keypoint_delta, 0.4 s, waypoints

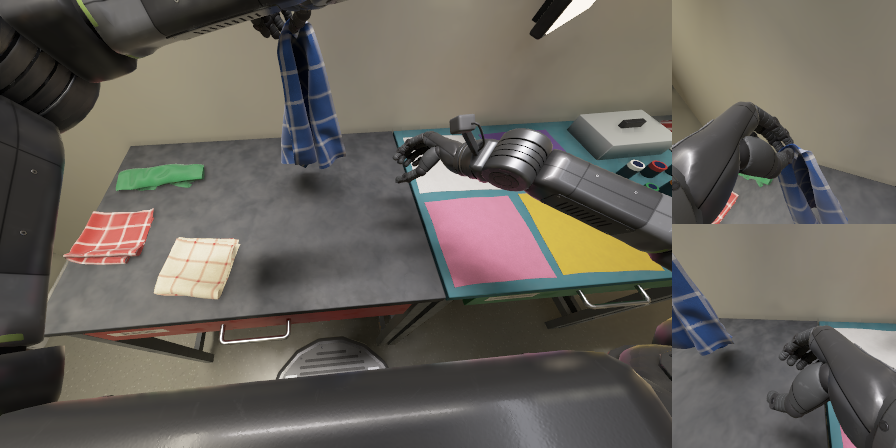R 142 400 410, -64 76 10, 9 -5 99, 46, tips 15 16 124, 21 78 125, 4 78 125, -13 78 122, -28 80 110. L -70 158 474, -6 84 54, 69 42 -58, 0, tips 16 -43 122, 21 -59 126, 4 -58 125, -13 -53 122, -27 -55 109. Base. Head -5 56. Camera 1412, 0 84 55, 100 0 0

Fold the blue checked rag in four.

R500500500500500496501500505t500500500i500500500m500500500r500500500l500500500 L500500500497498503503502497t501491496i499509497m501503498r500500500l500500500 B500500500 E501500
